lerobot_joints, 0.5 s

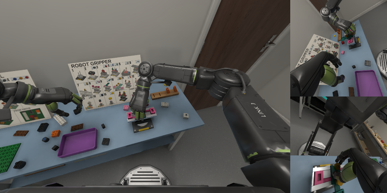R joints 86 13 -94 80 124 -87 -96, 379 15 947, 0 1 -100, -94 33 1, 30, tips 15 24 125, 24 69 126, 6 69 126, -10 40 66, -21 39 59. L joints 105 96 -95 129 106 -63 -19, 338 306 1038, 1 0 -100, -64 77 0, 31, tips 15 -24 124, 24 -70 126, 6 -70 125, -10 -40 66, -21 -39 59. Torso joints 436. Base. Head 0 49. Camera 101 2 1403, 66 0 -75, 0 -100 0
{"right_j1.pos": 86.0, "right_j2.pos": 12.9, "right_j3.pos": -94.0, "right_j4.pos": 80.4, "right_j5.pos": 124.2, "right_j6.pos": -87.0, "right_j7.pos": -95.7, "right_grip.pos": 31, "right_thumb_x.pos": 14.8, "right_thumb_y.pos": 24.2, "right_thumb_z.pos": 124.7, "right_index_x.pos": 23.9, "right_index_y.pos": 68.7, "right_index_z.pos": 125.6, "right_middle_x.pos": 6.0, "right_middle_y.pos": 69.3, "right_middle_z.pos": 125.6, "right_ring_x.pos": -9.9, "right_ring_y.pos": 40.4, "right_ring_z.pos": 65.7, "right_little_x.pos": -21.1, "right_little_y.pos": 38.9, "right_little_z.pos": 59.4, "left_j1.pos": 104.5, "left_j2.pos": 96.0, "left_j3.pos": -94.9, "left_j4.pos": 129.1, "left_j5.pos": 105.7, "left_j6.pos": -62.7, "left_j7.pos": -18.8, "left_grip.pos": 32, "left_thumb_x.pos": 14.9, "left_thumb_y.pos": -23.9, "left_thumb_z.pos": 124.3, "left_index_x.pos": 23.7, "left_index_y.pos": -70.1, "left_index_z.pos": 125.7, "left_middle_x.pos": 6.2, "left_middle_y.pos": -69.9, "left_middle_z.pos": 125.5, "left_ring_x.pos": -10.0, "left_ring_y.pos": -40.1, "left_ring_z.pos": 66.0, "left_little_x.pos": -21.5, "left_little_y.pos": -38.9, "left_little_z.pos": 59.5, "t1.pos": 436.4, "forward.pos": 0.0, "left.pos": 0.0, "turn_left.pos": 0.0, "pan.pos": 0.0, "tilt.pos": 48.7}

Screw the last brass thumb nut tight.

{"right_j1.pos": 86.0, "right_j2.pos": 13.0, "right_j3.pos": -94.0, "right_j4.pos": 80.6, "right_j5.pos": 124.2, "right_j6.pos": -86.9, "right_j7.pos": -95.6, "right_grip.pos": 4, "right_thumb_x.pos": 15.8, "right_thumb_y.pos": 39.4, "right_thumb_z.pos": 121.7, "right_index_x.pos": 23.1, "right_index_y.pos": 58.4, "right_index_z.pos": 123.9, "right_middle_x.pos": 6.0, "right_middle_y.pos": 58.6, "right_middle_z.pos": 123.0, "right_ring_x.pos": -9.9, "right_ring_y.pos": 40.4, "right_ring_z.pos": 64.7, "right_little_x.pos": -21.6, "right_little_y.pos": 38.9, "right_little_z.pos": 59.4, "left_j1.pos": 104.5, "left_j2.pos": 96.0, "left_j3.pos": -94.9, "left_j4.pos": 129.1, "left_j5.pos": 105.7, "left_j6.pos": -62.7, "left_j7.pos": -18.8, "left_grip.pos": 33, "left_thumb_x.pos": 15.5, "left_thumb_y.pos": -23.9, "left_thumb_z.pos": 124.6, "left_index_x.pos": 23.9, "left_index_y.pos": -70.3, "left_index_z.pos": 125.7, "left_middle_x.pos": 6.2, "left_middle_y.pos": -69.9, "left_middle_z.pos": 125.5, "left_ring_x.pos": -10.0, "left_ring_y.pos": -40.2, "left_ring_z.pos": 66.1, "left_little_x.pos": -21.1, "left_little_y.pos": -39.3, "left_little_z.pos": 59.1, "t1.pos": 436.4, "forward.pos": -0.1, "left.pos": 0.1, "turn_left.pos": 0.0, "pan.pos": -0.1, "tilt.pos": 48.7}
